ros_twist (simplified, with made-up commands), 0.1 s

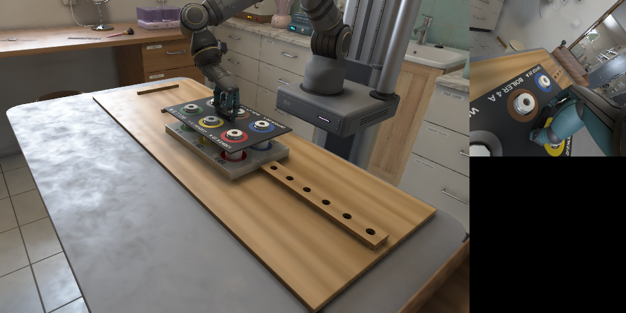R 531 83 94, 0 0 -100, -2 100 0, 30, tips 13 9 105, 13 66 105, 6 38 53. Base. Camera 967 650 408, -55 -66 -52, -79 62 4

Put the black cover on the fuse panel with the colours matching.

twist: {linear: {x: -0.001, y: -0.003, z: -0.023}, angular: {x: 0.00, y: 0.00, z: 0.00}}
gripper: {position: 0.015}
thumb: {thumb_x: 0.000, thumb_y: 0.000, thumb_z: 0.000}
index: {index_x: 0.000, index_y: 0.000, index_z: 0.000}
middle: {middle_x: 0.000, middle_y: 0.000, middle_z: 0.000}
cmd_vel: {linear: {x: 0.000, y: 0.000}, angular: {z: 0.00}}
